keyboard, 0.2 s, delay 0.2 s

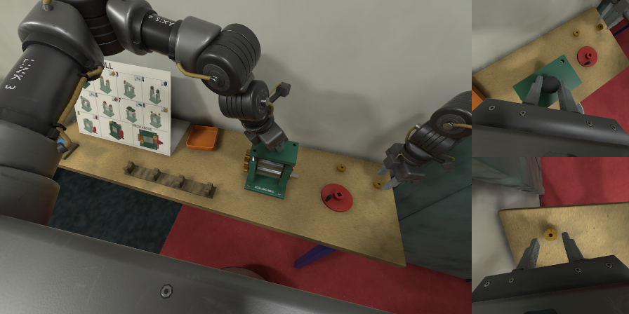R 488 577 325, 0 100 -1, -12 -1 -99, 46. L 108 419 350, 44 87 24, 48 -1 -88, 31. Base. Head 12 54. Camera 1484, 0 81 58, 100 0 0

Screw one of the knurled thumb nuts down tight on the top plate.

R> f16 s1 q1 L> f4 s1 x30
